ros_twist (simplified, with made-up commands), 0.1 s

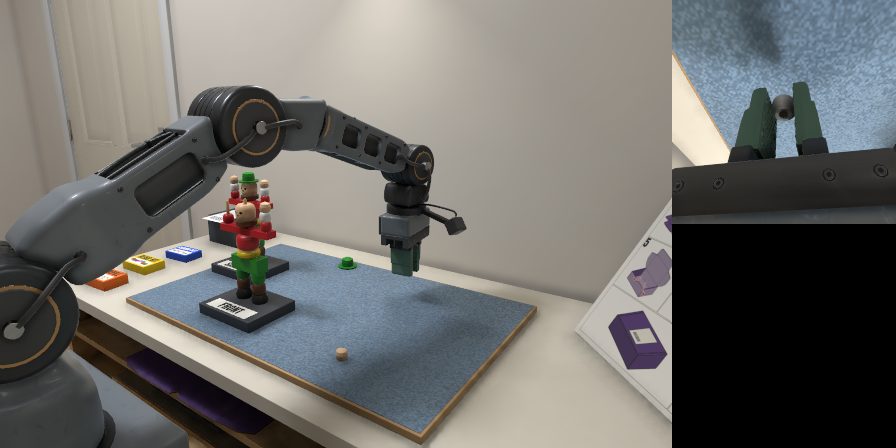R 654 -97 74, 0 0 -100, -99 -11 0, 18. Base. Camera -64 -521 382, 75 61 -26, 63 -78 -2

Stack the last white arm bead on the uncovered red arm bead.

twist: {linear: {x: -0.106, y: 0.128, z: 0.144}, angular: {x: -0.01, y: -0.04, z: 0.06}}
gripper: {position: 0.014}
cmd_vel: {linear: {x: 0.000, y: 0.000}, angular: {z: 0.00}}
